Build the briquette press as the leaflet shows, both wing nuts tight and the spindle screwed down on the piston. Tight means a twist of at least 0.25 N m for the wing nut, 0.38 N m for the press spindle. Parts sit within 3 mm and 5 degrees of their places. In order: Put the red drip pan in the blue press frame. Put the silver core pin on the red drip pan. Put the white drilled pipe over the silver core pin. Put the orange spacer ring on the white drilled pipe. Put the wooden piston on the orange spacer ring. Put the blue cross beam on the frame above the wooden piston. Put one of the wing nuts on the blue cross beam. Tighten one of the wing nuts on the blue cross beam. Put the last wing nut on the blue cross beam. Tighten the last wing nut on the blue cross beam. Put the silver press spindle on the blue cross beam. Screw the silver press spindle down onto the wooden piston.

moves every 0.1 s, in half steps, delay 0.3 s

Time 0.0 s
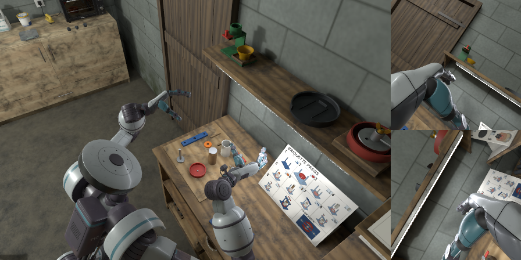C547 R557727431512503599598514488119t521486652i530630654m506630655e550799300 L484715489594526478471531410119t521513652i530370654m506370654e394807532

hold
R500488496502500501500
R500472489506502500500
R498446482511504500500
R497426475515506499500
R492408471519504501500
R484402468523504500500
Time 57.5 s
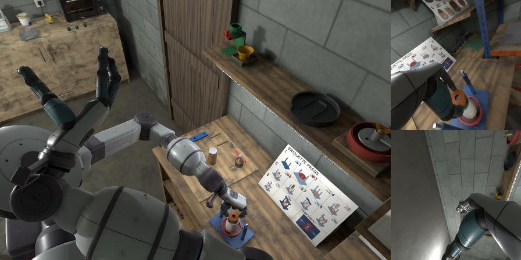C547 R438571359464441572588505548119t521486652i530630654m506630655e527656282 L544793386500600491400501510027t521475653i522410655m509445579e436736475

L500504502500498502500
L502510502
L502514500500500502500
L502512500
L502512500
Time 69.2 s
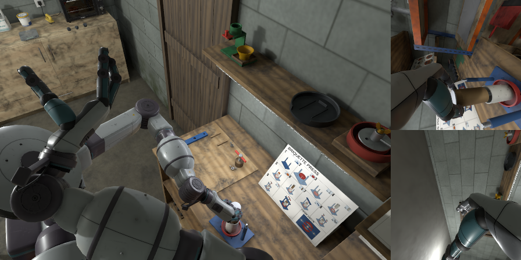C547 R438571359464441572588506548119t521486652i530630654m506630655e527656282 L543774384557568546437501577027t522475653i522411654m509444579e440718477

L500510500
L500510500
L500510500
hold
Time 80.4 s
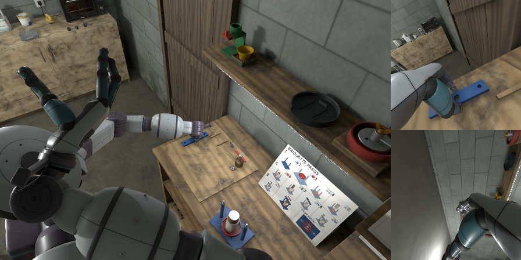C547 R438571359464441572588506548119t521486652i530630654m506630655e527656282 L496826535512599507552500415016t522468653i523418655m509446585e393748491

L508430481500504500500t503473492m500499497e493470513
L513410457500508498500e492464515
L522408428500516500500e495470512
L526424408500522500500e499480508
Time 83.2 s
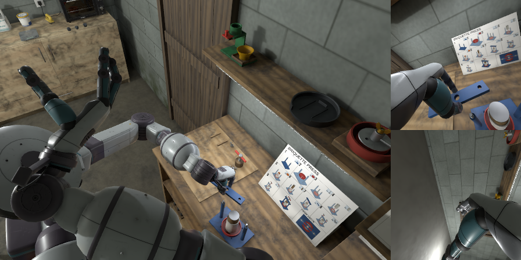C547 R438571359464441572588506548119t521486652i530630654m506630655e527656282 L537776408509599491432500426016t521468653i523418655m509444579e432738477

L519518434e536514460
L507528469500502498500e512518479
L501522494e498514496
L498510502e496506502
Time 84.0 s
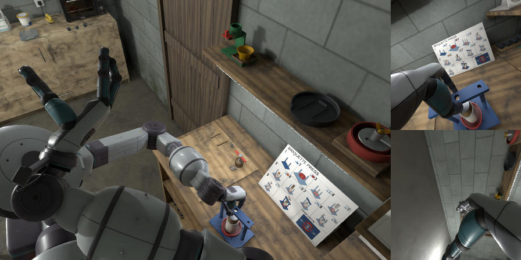C547 R438571359464441572588506548119t521486652i530630654m506630655e527656282 L545779386508599490423500436016t522468653i523418655m509444579e447740463

hold
L498496502
L496502502498502498500
L496506500
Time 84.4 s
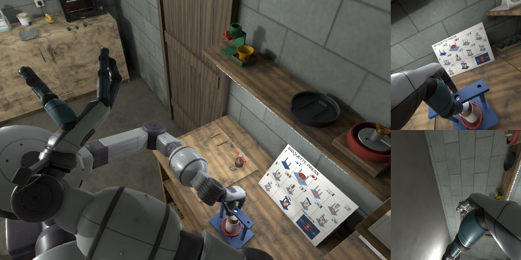C547 R438571359464441572588506548119t521486652i530630654m506630655e527656282 L545779385509599489423500436016t522468653i523418655m509444579e447740463

L496508500498502496500
L498506500
L498508502
L498508500
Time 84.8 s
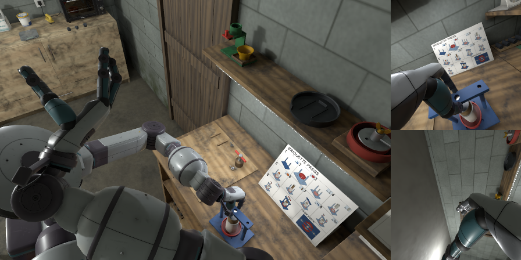C547 R438571359464441572588506548119t521486652i530630654m506630655e527656282 L544780385509599489423500436016t522468653i523418655m509444579e446741464

L498508500
L498508500
L498508500
L498508500
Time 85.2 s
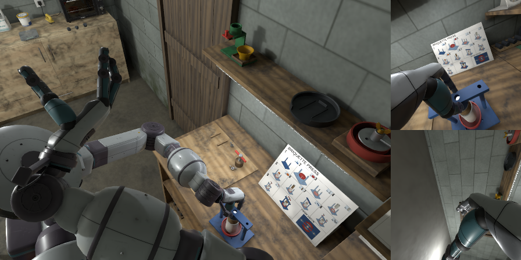C547 R438571359464441572588506548119t521486652i530630654m506630655e527656282 L544782386511599488423501437016t522468653i523418655m509444579e445743464

L500508500
L500508500
L498506500e500500502
L498502500e500498502
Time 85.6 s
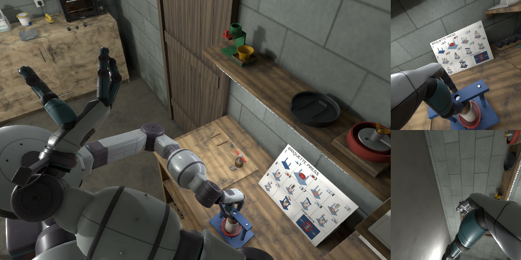C547 R438571359464441572588506548119t521486652i530630654m506630655e527656282 L544785385511599488423501437016t522468653i523418655m509444579e444744464

Le500496502
hold
hold
L498500498t502480495i503520494
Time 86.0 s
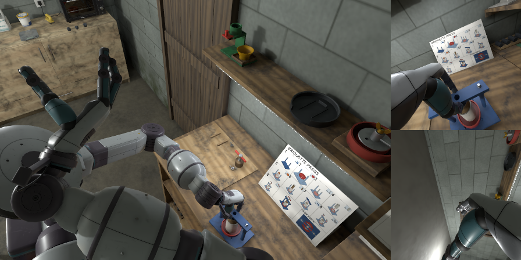C547 R438571359464441572588506548119t521486652i530630654m506630655e527656282 L544787386511599488423501437016t522468653i523418655m509444579e444745464

L498502498t501493499i501507499
Lt500501500i500499500
L500500500
L500500500t500501500
L500498500t500501500i500500499
L500496500t500503500i499498500
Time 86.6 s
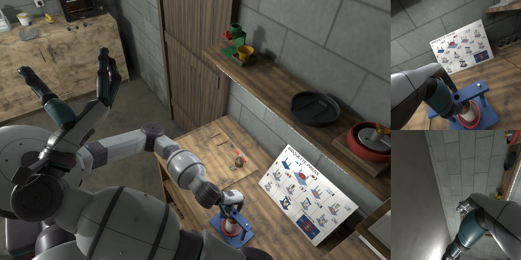C547 R438571359464441572588506548119t521486652i530630654m506630655e527656282 L544787385511599488423501437018t522469653i523416656m509444579e444745464

L500490500t500506500i499493500m500501504
L500474500t500508500i499491500m500502508
L500458504t500505500i500494500m500502509
L503442526502494500500m500500508e504466515
L507438551502488500500m500500506e498460522
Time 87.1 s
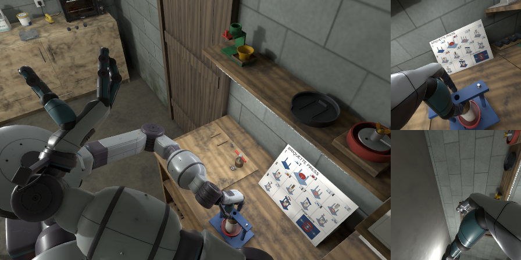C547 R438571359464441572588506548119t521486652i530630654m506630655e527656282 L544786385511599488423501437024t522472653i522412655m509444580e444745464

L509458581502478502500e487470527
L511492602502472504500e479488526
L512522612504466504500m499500501e475502524
L514532610504464502500e478506518
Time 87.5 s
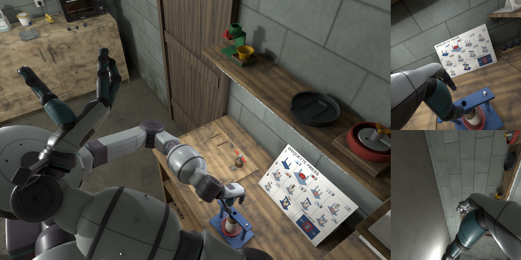C547 R438571359464441572588506548119t521486652i530630654m506630655e527656282 L544778389511599489424501435031t522477653i522406655m509446590e445739466

L513542608504464504500e481508512
L511548606504464504500e483512508
L511550604504464504500e485512504
L511552604504464504500e490514501
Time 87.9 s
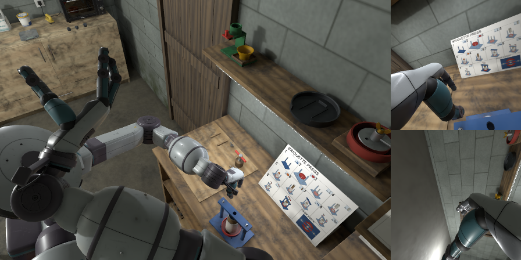C547 R438571359464441572588506548119t521486652i530630654m506630655e527656282 L546777409511599492439501421031t522478653i522406655m508446592e440738471

L513552604504464504500e494514497
L513554602504464504500e498514496
L513552602502464504500e501512494
L513552602502466504500e505512490
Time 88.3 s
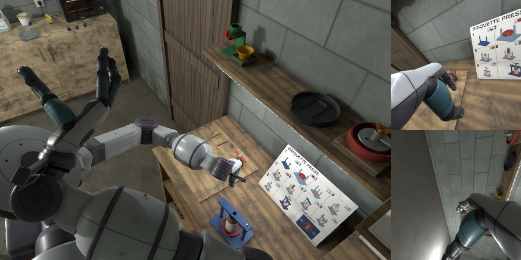C547 R438571359464441572588506548119t521486652i530630654m506630655e527656282 L549787433509600497463500407031t522478653i522406655m508446592e437741472

L513554602502466504500e509510487
L512556600502466502500e514510481
L511562590502472502500e512514481
L510566573502482500500e512516481
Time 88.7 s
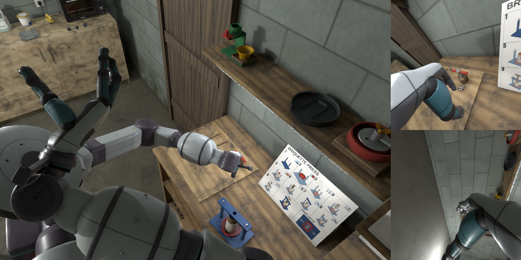C547 R438571359465441572588506548119t521486652i530630654m506630655e527656282 L551797451506600498484499401031t522478653i522406655m508446592e437744471

L505566545502490500500
L504550521
L504528502
L500512498
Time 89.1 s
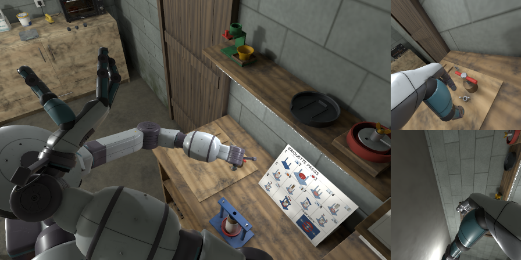C547 R438571359465441572588506548119t521486652i530630654m506630655e527656282 L553811472503600499506499400031t522478653i522406655m508446593e440746467

hold
hold
hold
hold
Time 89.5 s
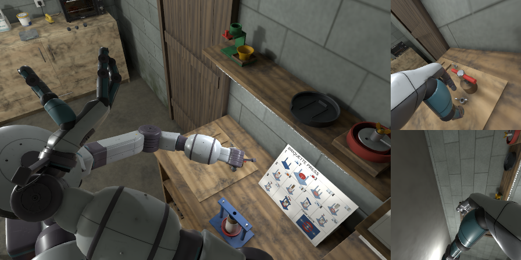C547 R438571359464441572588506548119t521486652i530630654m506630655e527656282 L553817475503600500508500400031t522477653i522406655m508446593e440749465

hold
L502510502t500496500i500506500
L504520502t500495500
L504528502500502500500t500495500
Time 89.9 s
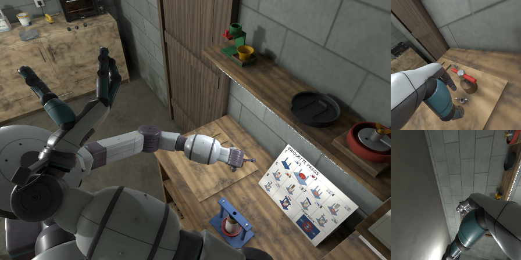C547 R438571359464441572588506548119t521486652i530630654m506630655e527656282 L553818475504600500508500400031t522477653i522406655m508446593e440749465

L504528500t500494499i501508499
L502528500502502500500t500498500i500501500
L500526500t499500500
L500514498
